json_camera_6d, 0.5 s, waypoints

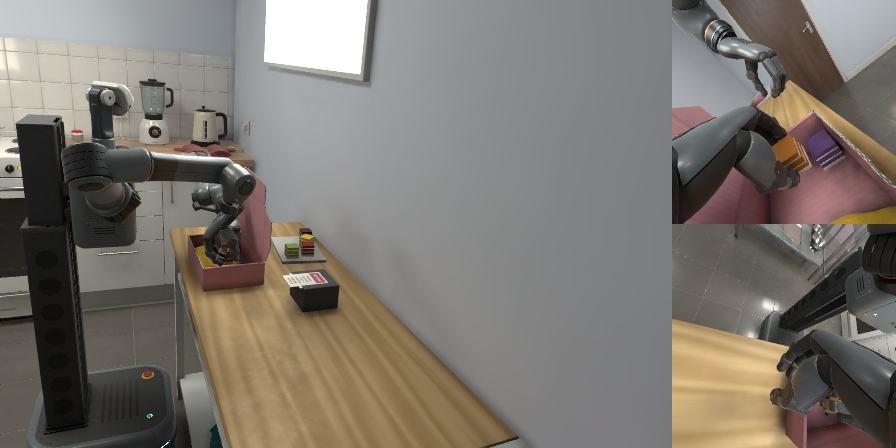R -298 94 1312, 29 88 37, -96 24 17, 26, tips 17 25 123, 25 68 124, 6 68 124, -15 69 121. L -342 94 1488, 3 100 5, -40 -3 92, 38, tips 16 -18 124, 26 -73 125, 6 -72 125, -13 -41 61. Base. Camera 1478, 9 -94 -32
{"right": {"position": [-0.298, 0.094, 1.312], "rotation": [-0.059, 0.405, -0.913, -0.957, 0.238, 0.168], "gripper": 0.026, "thumb": [0.017, 0.025, 0.123], "index": [0.025, 0.068, 0.124], "middle": [0.006, 0.068, 0.124], "ring": [-0.015, 0.069, 0.121]}, "left": {"position": [-0.342, 0.094, 1.488], "rotation": [-0.917, 0.052, -0.395, -0.396, -0.032, 0.917], "gripper": 0.038, "thumb": [0.016, -0.018, 0.124], "index": [0.026, -0.073, 0.125], "middle": [0.006, -0.072, 0.125], "ring": [-0.013, -0.041, 0.061]}, "base": [0.000, 0.000, 0.000]}

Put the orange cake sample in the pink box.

{"right": {"position": [-0.298, 0.093, 1.313], "rotation": [-0.060, 0.404, -0.913, -0.957, 0.238, 0.168], "gripper": 0.026, "thumb": [0.017, 0.025, 0.123], "index": [0.026, 0.068, 0.124], "middle": [0.006, 0.068, 0.124], "ring": [-0.015, 0.069, 0.121]}, "left": {"position": [-0.341, 0.103, 1.489], "rotation": [-0.917, 0.055, -0.395, -0.397, -0.030, 0.918], "gripper": 0.024, "thumb": [0.016, -0.021, 0.123], "index": [0.026, -0.071, 0.125], "middle": [0.006, -0.070, 0.124], "ring": [-0.013, -0.041, 0.061]}, "base": [0.000, 0.000, 0.000]}
